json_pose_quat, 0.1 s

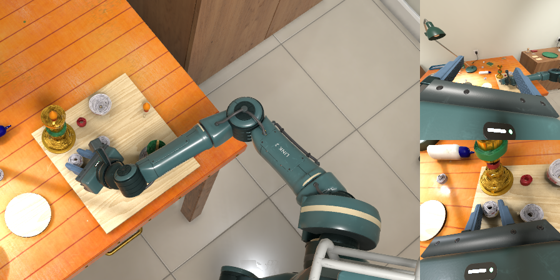R 651 -302 24, 71 -29 -64, -38 -92 0, 35. L 435 83 493, 67 -74 -7, -73 -62 -29, 110. Base. Camera 410 213 1687, -4 -36 -93, -97 -19 12
{"right": {"position": [0.651, -0.302, 0.024], "rotation": [0.081, 0.887, -0.178, 0.418], "gripper": 0.035}, "left": {"position": [0.435, 0.083, 0.493], "rotation": [0.183, 0.616, -0.394, 0.657], "gripper": 0.110}, "base": [0.000, 0.000, 0.000]}

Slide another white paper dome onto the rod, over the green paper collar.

{"right": {"position": [0.650, -0.303, 0.046], "rotation": [0.081, 0.887, -0.178, 0.417], "gripper": 0.031}}
